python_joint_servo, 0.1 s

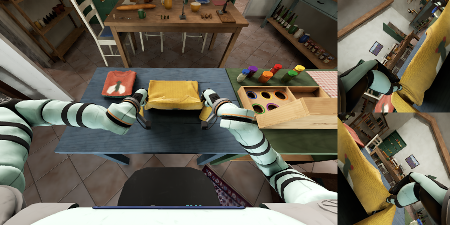R joints 22 33 -24 142 34 -100 63, 455 -147 939, 43 0 -90, 88 23 41, 0, tips 11 31 104, 18 41 105, 3 41 106. L joints 65 56 -71 140 40 -106 114, 457 109 938, 43 0 -90, -87 25 -42, 0, tips 13 -30 105, 18 -41 105, 3 -40 105. Torso joints 227. Base. Head 0 50. Camera 151 9 1336, 52 -1 -85, 0 -100 1
right.servo_j([0.380, 0.575, -0.417, 2.476, 0.585, -1.746, 1.099])
right.gripper.move(0.000)
right.move_thumb(0.011, 0.031, 0.104)
right.move_index(0.018, 0.041, 0.105)
right.move_middle(0.003, 0.041, 0.106)
left.servo_j([1.132, 0.976, -1.246, 2.446, 0.695, -1.842, 1.995])
left.gripper.move(0.000)
left.move_thumb(0.013, -0.030, 0.105)
left.move_index(0.018, -0.041, 0.105)
left.move_middle(0.003, -0.040, 0.105)
torso.move(0.227)
base.move(0.000, 0.000, 0.000)
head.move(0.001, 0.872)

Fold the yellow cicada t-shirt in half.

right.servo_j([0.310, 0.592, -0.462, 2.509, 0.490, -1.690, 1.101])
right.move_thumb(0.018, 0.068, 0.082)
right.move_index(0.014, 0.016, 0.089)
right.move_middle(0.005, 0.028, 0.098)
left.servo_j([1.084, 0.952, -1.287, 2.476, 0.638, -1.910, 2.045])
left.move_thumb(0.019, -0.069, 0.082)
left.move_index(0.014, -0.015, 0.089)
left.move_middle(0.005, -0.028, 0.097)
head.move(-0.001, 0.872)
